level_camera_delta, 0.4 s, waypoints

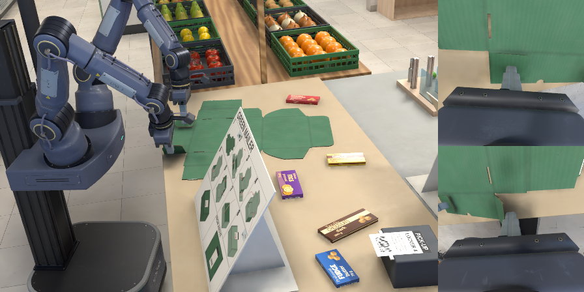R -223 807 1520, 3 93 37, -9 37 -93, 0. L -197 838 1789, -1 99 -13, -9 -13 -99, 0. Base. Camera 859, -4 47 88, 100 9 0

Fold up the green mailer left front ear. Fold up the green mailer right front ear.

R507491572486500501501 L500507498499500500500 B500500500
